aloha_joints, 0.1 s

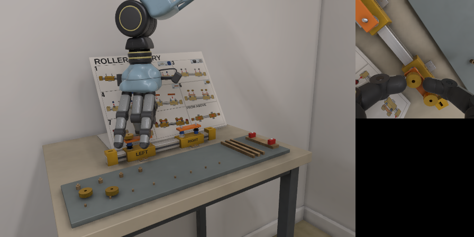R joints 46 69 41 66 -45 60 -93, 824 -370 71, 0 1 -100, 0 100 1, 23, tips 0 -24 158, 30 117 164, 0 22 160, -30 116 164. Torso joints 620. Camera 618 261 272, 18 -95 -26, -98 -17 -5
[0.806, 1.199, 0.717, 1.158, -0.777, 1.053, -1.619, 0.15, 0.000, -0.024, 0.158, 0.030, 0.117, 0.164, 0.000, 0.022, 0.160, -0.030, 0.116, 0.164, 0.620]

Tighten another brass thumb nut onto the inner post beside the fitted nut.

[0.838, 1.229, 0.797, 1.156, -0.864, 1.089, -1.965, 0.15, 0.000, -0.024, 0.158, 0.030, 0.123, 0.158, 0.000, 0.021, 0.160, -0.030, 0.123, 0.158, 0.620]
